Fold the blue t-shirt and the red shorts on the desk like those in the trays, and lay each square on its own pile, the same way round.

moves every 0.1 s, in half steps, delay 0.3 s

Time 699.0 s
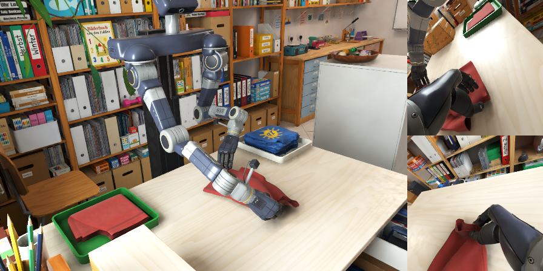C523 R559668483550555567563529428000t514540625i520552626m506552628r487547622l472549610e467618527 L517670566500600500551500586034t515478625i521428626m504429625r487428622l473426609e494635650

L499524503
L500522504
L502520504
L501512502
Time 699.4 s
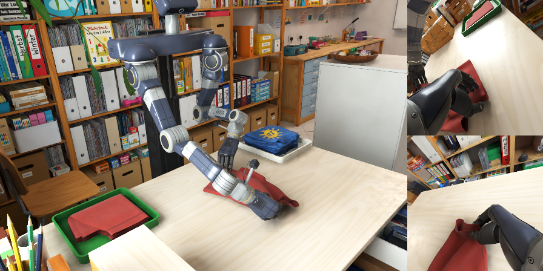C523 R559668483550555567563529428000t514540625i520552626m506552628r487547622l472549610e467618527 L517673566500600500551500586034t515478625i521428626m504429625r487428622l473426609e493635651

hold
hold
hold
Lt500494500i500505500m500504500r500505500l500505500
hold
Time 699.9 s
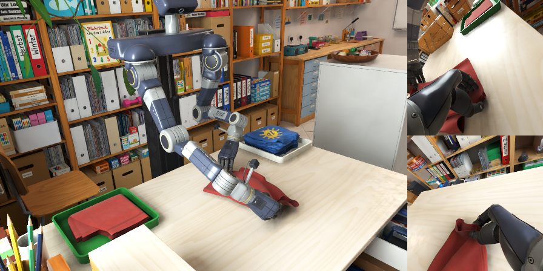C523 R558668483550555567563529428000t514540625i520552626m506552628r487547622l472549610e467618527 L517677566500600500551500586034t515478625i521429625m504429625r487428622l473426609e492635651

Li500506500m500505500r500505500l500505500
Lt500495500i500506500m500505500r500505500l500505500
Lt499495500i500506500m500505500r500505500l500505500
Li500507500m500505500r500505500l500505500
Lt500495500i500507500m500505500r500505500l500505500
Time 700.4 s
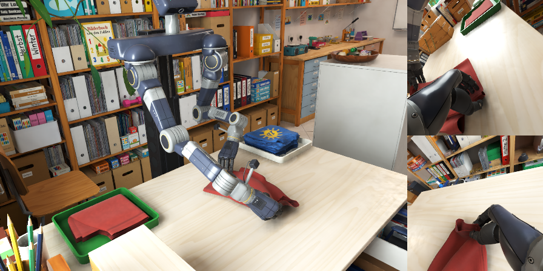C523 R558668483550555567563529428000t514540625i520552626m506552628r487547622l472549610e467618527 L517677566500600500551500586024t516472625i521433626m504434625r487434622l472432609e492635651

Lt500495500i500508499m500505500r500505500l500505500
Lt500495500i500508499m500505500r500505500l500505500
Lt500494500i500508499m500505500r500505500l500505500
Lt500493499i500502499m500506499r500505500l500505500
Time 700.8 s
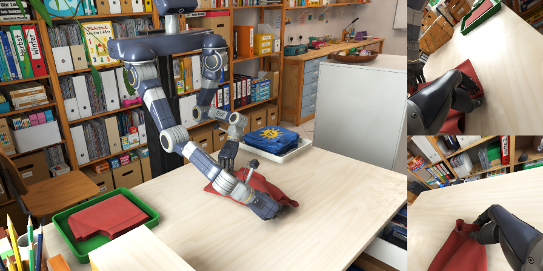C523 R558668483550555567563529428000t514540625i520552626m506552628r487547622l472549610e467618527 L517677566500600500551501586012t515467625i521440626m504440625r487440622l472439609e492635651

Lt500492499m500506499r500506500l500505500
Lt500496499m500506499r500506500l500505500
Lt500496499i500502500m500501500r500503500
Lt502484495i499508498m501504498r500502499
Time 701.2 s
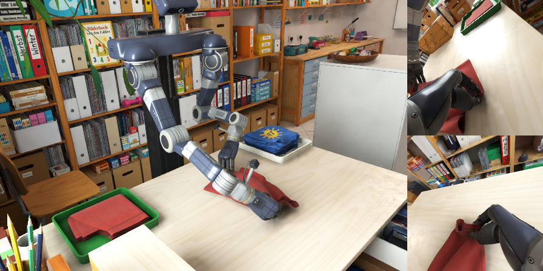C523 R558668483550555567563529428000t514540625i520552626m506552628r487547622l472549610e467618527 L517677566500600500551500586004t515464625i521444626m504444626r487447622l472445609e492635651

Lt503472488i499514494m501507496
Lt505464482i499518492m501510495
Lt505466483
hold
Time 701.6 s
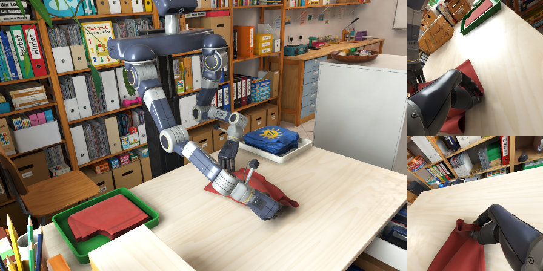C523 R558668483550555567563529428000t514540625i520552626m506552628r487547622l472549610e467618527 L517677566500600500551500586002t515462625i521444626m504445626r487450622l472449609e492635651

Li493515493
hold
hold
L500506504i498518492
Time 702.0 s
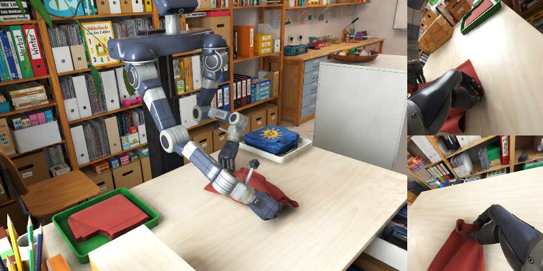C523 R559668483550555567563529428000t514540625i520552626m506552628r487547622l472549610e467618527 L517677566500600500551500586000t516460625i527447625m504445626r487450622l472449609e492635651

hold
hold
hold
hold
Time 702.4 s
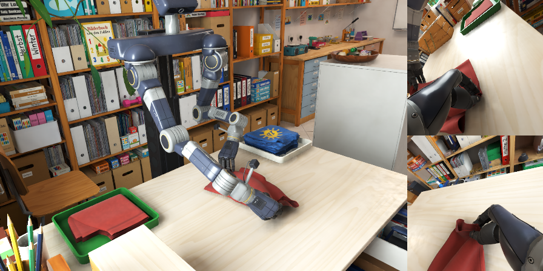C523 R558668483550555567563529428000t514540625i520552626m506552628r487547622l472549610e467618527 L517677566500600500551500586000t513459624i518445625m504445625r487450622l472449609e492635651

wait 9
L502494504
L502480504
L503464501500502500500
L504452500500504500500
L507450501500506500500
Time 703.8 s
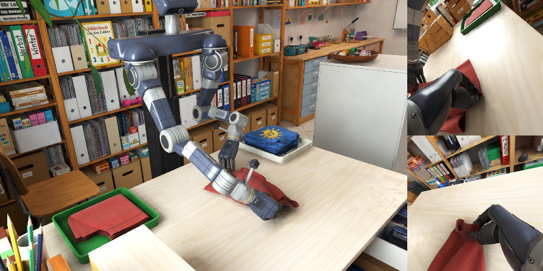C523 R559668483550555567563529428000t514540625i520552626m506552628r487547622l472549610e467618527 L517676566500600500551500586000t513459624i517444625m504445626r487450622l472449609e492635651

L508452502500506500500
L513454502500508500500
L517454502500510500500
L522456504500512500500
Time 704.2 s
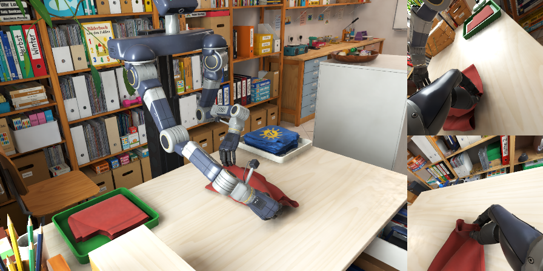C523 R559668483550555566563529428000t514540625i520552626m506552628r487547622l472549610e467618527 L519666566500600500553500585000t513459624i517444625m504445626r487451622l472449609e497636649

L526458506500514500500
L526464506500512500500r500501500
L521474505500510500500
L511486503
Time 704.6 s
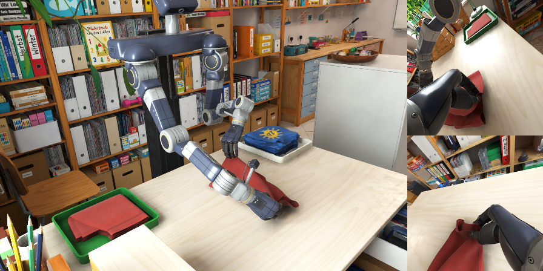C523 R559668483550555566563529428000t514540625i520552626m506552628r487547622l472549610e467618527 L523656566500600500560500580000t513459624i517444625m504445626r487451621l472449609e505638645

L502496504501502502500
hold
hold
hold
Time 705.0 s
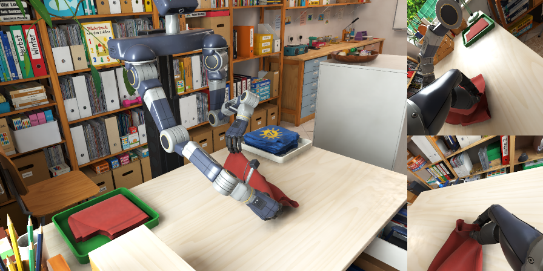C523 R559668483550555566563529428000t514540625i520553626m506552628r487547622l472549610e467618527 L526651566501600500565500576000t513459624i517444625m504445626r487451622l472449609e513638642

hold
hold
L499502503
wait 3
L494488497497502499500
L484474488
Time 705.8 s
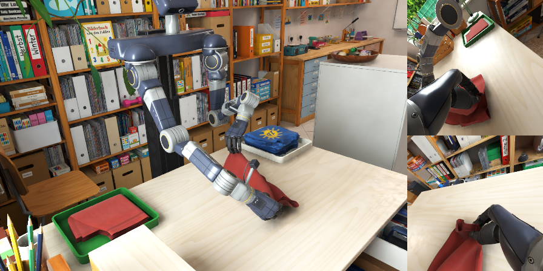C523 R559668483550555567563529428000t514540625i520553626m506552628r487547622l472549610e467618527 L526652566500600501565500576000t513459624i517444625m504445626r487451622l472449609e513638642

L476464477500504500500
L471460470500506500500
L467460468500506500500
L464464467500506500500
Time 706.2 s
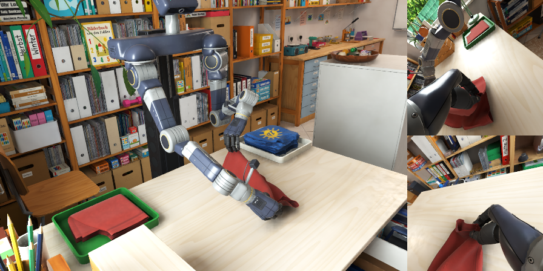C523 R559668483550555566563529428000t514540625i520553626m506552628r487547622l472549610e467618527 L524648564500600500566500575000t513459624i517444625m504445626r487451622l472449609e515638641

L462468464499506503500
L461472462496504505500
L460476463494504506500
L460480463492506506500e526488468
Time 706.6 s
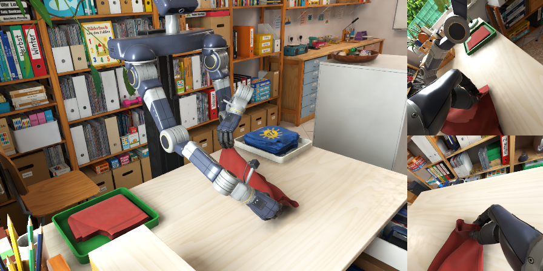C523 R559668483550555566563529428000t514540625i520553626m506552628r487547622l472549610e467618527 L516640556500600500569500572000t513459624i517444625m504445626r487452622l472449609e527636633

L465484469492504506500e521490475
L474490477492502506500
L484494488
hold
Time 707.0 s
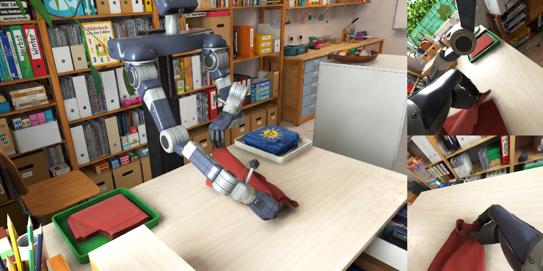C523 R559668483550555566563529428000t514540625i520552626m506552628r487547622l472549610e467618527 L509636548497600497572504570000t513459624i517444625m504445626r487452622l472449609e533634625

hold
hold
hold
hold
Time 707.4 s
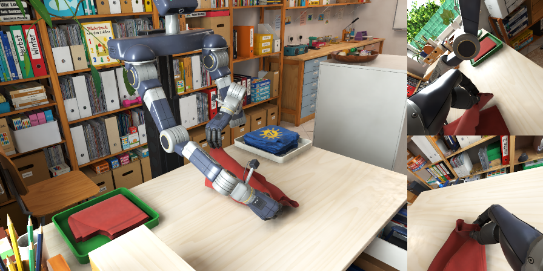C523 R559668483550555567563529428000t514540625i520553626m506552628r487547622l472549610e467618527 L505634544494600494572509569000t513459624i517444625m504445626r487452622l472449609e534633623

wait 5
Rt504527487i500486494m499490493r500504501l499504500
Rt502505496i501506500m498509499r499517502l498514501
Rt501483500i501519500m498521498r499525501l500522501
Rt501476500i501522499m499521498r500525500l501523499
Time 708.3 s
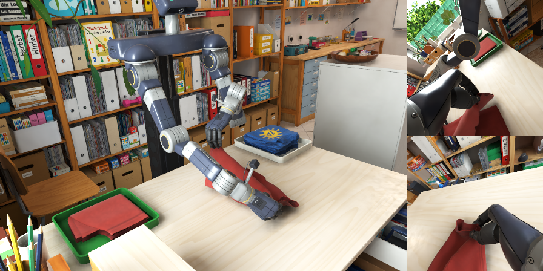C523 R559668483550555567563529428000t514540625i520552626m506552628r487547622l472549610e467618527 L505634544494600494572509569000t513459624i517444625m504445626r487452622l472449609e534633623

Rt500475501i500519499m500514498r501513498l502515499
Rt500488500i500508499m500507499r501506498l501508499
Rt500497500i500502500l501504499
Rm500501500
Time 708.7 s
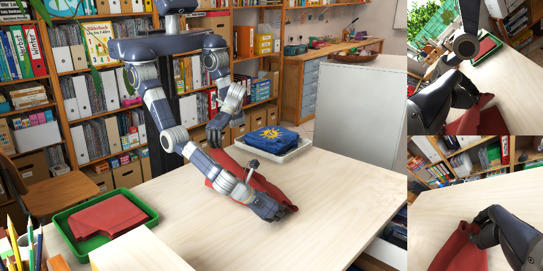C523 R559668483550555567563529428017t515533624i521565626m504567627r486568623l471567611e467618527 L505634544494600494572509569000t513459624i517444625m504445626r487452622l472449609e534633623

Rl500501500
hold
hold
hold
